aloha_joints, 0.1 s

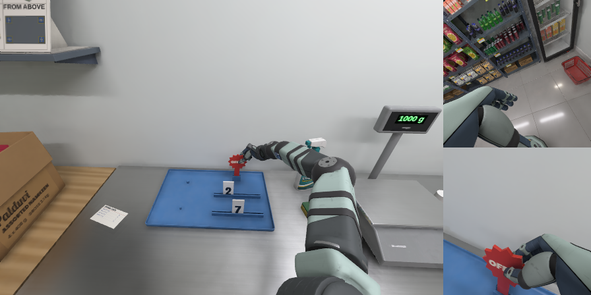R joints 120 77 31 57 12 -20 -24, 538 -648 1039, 49 42 -77, 65 -76 0, 1, tips 13 32 104, 20 45 105, 6 45 105, -9 34 50. L joints 160 -12 -77 79 64 -95 20, 201 474 1460, 36 5 -93, 83 -47 30, 81, tips 13 10 103, 18 -89 104, 3 -89 105, -11 -90 102. Torso joints 821. Base. Head -47 33. Camera 115 -68 1575, 57 -61 -54, -73 -68 0
[2.795, -0.206, -1.349, 1.384, 1.119, -1.666, 0.343, 1.00, 0.013, 0.010, 0.103, 0.018, -0.089, 0.104, 0.003, -0.089, 0.105, -0.011, -0.090, 0.102, 2.097, 1.343, 0.539, 0.995, 0.204, -0.358, -0.421, 0.01, 0.013, 0.032, 0.104, 0.020, 0.045, 0.105, 0.006, 0.045, 0.105, -0.009, 0.034, 0.050, 0.821, 0.000, 0.000, 0.000, -0.819, 0.573]

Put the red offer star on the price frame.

[2.794, -0.206, -1.349, 1.384, 1.119, -1.666, 0.343, 1.00, 0.013, 0.010, 0.103, 0.018, -0.089, 0.104, 0.003, -0.089, 0.105, -0.011, -0.090, 0.102, 2.263, 1.358, 0.511, 1.033, 0.344, -0.342, -0.490, 0.00, 0.014, 0.042, 0.101, 0.019, 0.040, 0.103, 0.005, 0.040, 0.103, -0.009, 0.035, 0.048, 0.821, 0.000, 0.000, 0.000, -0.819, 0.573]
